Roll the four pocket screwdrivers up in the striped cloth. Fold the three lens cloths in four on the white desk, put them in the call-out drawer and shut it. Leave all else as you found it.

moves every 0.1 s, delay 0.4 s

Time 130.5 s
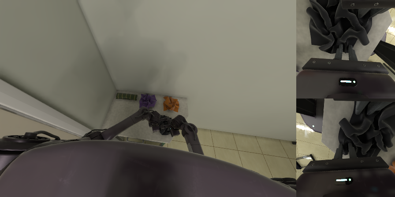C558 R541698300490599498479500598018e557622217 L516697308511599501510500401018e439620267 E509557

hold
R500500499500500500496 L499501499500500500496
hold
L499501499500500500496
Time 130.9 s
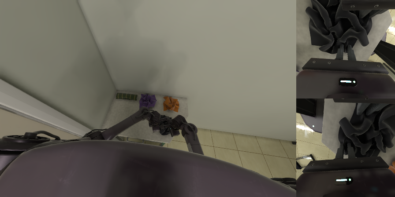C558 R541698300490599498479500598012e557622217 L516697308510599501510500401012e439620267 E509557

hold
hold
L499501498500500500497
hold
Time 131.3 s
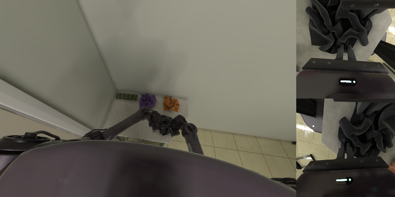C558 R541698300490599498479500598006e557622217 L516697308510599501510500400012e439620267 E509557

hold
hold
L499501499500500500506
R500500499500500500495 L499501499500500500495
